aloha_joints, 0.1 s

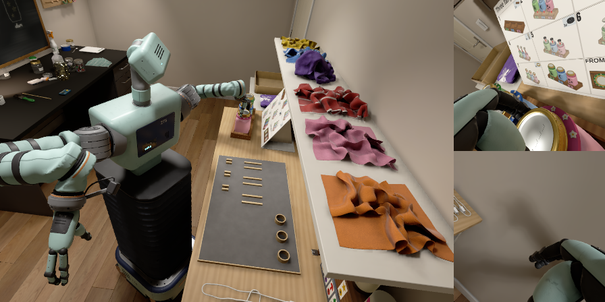R joints 113 117 -85 127 -145 125 -136, 358 -459 322, 0 0 -100, 50 -87 0, 81, tips 13 -10 103, 18 89 104, 3 90 105. L joints -44 48 62 132 90 -134 126, 131 614 150, 0 0 -100, 6 -100 0, 69, tips 13 3 105, 18 -79 106, 4 -79 106. Torso joints 254. Base. Camera 759 -533 852, -42 67 -61, 81 58 7
[-0.766, 0.845, 1.078, 2.304, 1.572, -2.333, 2.194, 0.86, 0.013, 0.003, 0.105, 0.018, -0.079, 0.106, 0.004, -0.079, 0.106, 1.968, 2.036, -1.476, 2.221, -2.539, 2.187, -2.369, 1.00, 0.013, -0.010, 0.103, 0.018, 0.089, 0.104, 0.003, 0.090, 0.105, 0.254, 0.000, 0.000, 0.000]

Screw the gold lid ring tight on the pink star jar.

[-0.764, 0.844, 1.078, 2.302, 1.570, -2.333, 2.189, 0.64, 0.014, -0.023, 0.105, 0.017, -0.067, 0.107, 0.004, -0.073, 0.106, 1.968, 2.035, -1.475, 2.222, -2.540, 2.189, -2.368, 1.00, 0.013, -0.010, 0.103, 0.018, 0.089, 0.104, 0.003, 0.090, 0.105, 0.254, 0.000, 0.000, 0.000]
